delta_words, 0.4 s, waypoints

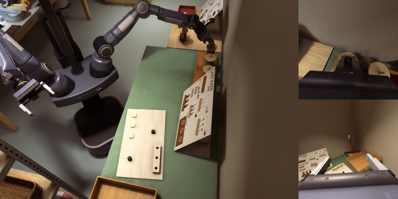R -499 689 505, 78 7 -62, -63 9 -77, 110. L 369 913 1118, 66 75 1, 1 0 -100, 21. Camera 1089, -5 81 59, 100 6 0

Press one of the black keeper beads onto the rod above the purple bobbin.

R right 0 tipaway 0 L down 1 near 1 cw 1 open 21
